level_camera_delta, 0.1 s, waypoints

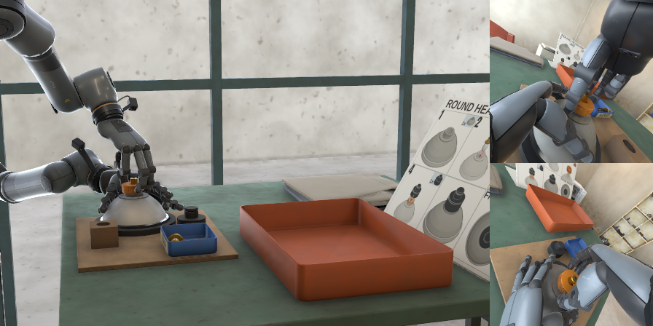R -231 289 1359, 0 100 0, 68 0 -73, 52, tips 18 12 124, 27 80 125, 6 80 125, -13 42 58. L -231 337 1358, 22 40 -89, -97 9 -20, 96, tips 21 16 121, 31 -120 117, 6 -109 123, -22 -144 97. Base. Camera 388, 0 18 98, 100 1 0

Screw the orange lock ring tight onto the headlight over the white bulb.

R502501500500476500505t500499500i501504499m500504499r500500504 L501507502501501503500t496490503i500500500m500512502r500500500 B500500500
